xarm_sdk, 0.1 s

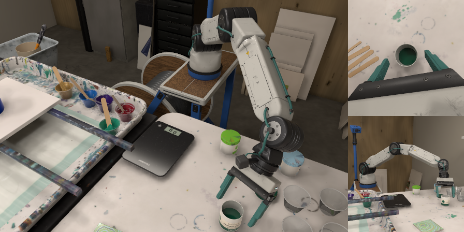R 668 -787 62, -20 -54 -82, -94 34 0, 95. Camera 732 -1235 715, -38 67 -63, 87 49 1
arm.set_servo_cartesian([668.2, -786.6, 62.2, 179.9, -34.8, -110.0])
arm.set_gripper_position(734)

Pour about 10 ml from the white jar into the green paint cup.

arm.set_servo_cartesian([664.4, -797.2, 47.7, 180.1, -34.9, -110.0])
